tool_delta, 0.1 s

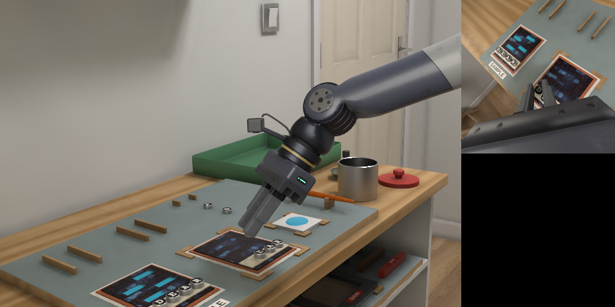R 18 330 835, -60 78 -16, -27 -2 96, 18. Camera 414, -1 25 97, 100 4 0

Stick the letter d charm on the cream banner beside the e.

R503489505501500499495
